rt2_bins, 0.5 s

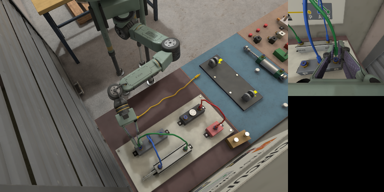R 916 -158 127, 94 9 -32, 9 -100 0, 10. Base. Camera 1121 -121 960, -44 7 -90, 33 94 -9

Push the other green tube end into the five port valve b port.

0 128 129 115 126 127 128 255 128 128 128
